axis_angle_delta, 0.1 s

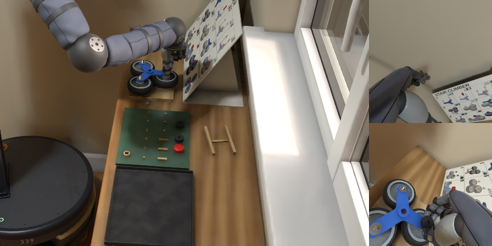R 492 -171 838, 0 -1 -100, 31 95 -1, 17, tips 13 30 124, 25 63 125, 6 61 125, -10 40 61, -21 40 55. L 610 -23 1313, 0 0 -100, -100 0 0, 96, tips 15 12 123, 21 -106 124, 4 -106 125, -13 -107 122, -28 -104 102. Camera 111 -1605 1815, 24 74 -63, 97 -24 8

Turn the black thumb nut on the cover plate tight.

right position: -0.2 0.1 0.0; rotation: 0.02 -0.01 -1.00 23.0; gripper: 0.2; thumb: 0.5 1.4 -0.4; index: -0.2 -0.9 -0.3; middle: 0.0 -0.6 -0.3; ring: 0.0 0.0 -0.2; little: 0.0 0.0 -0.1
left position: 0.0 0.0 0.0
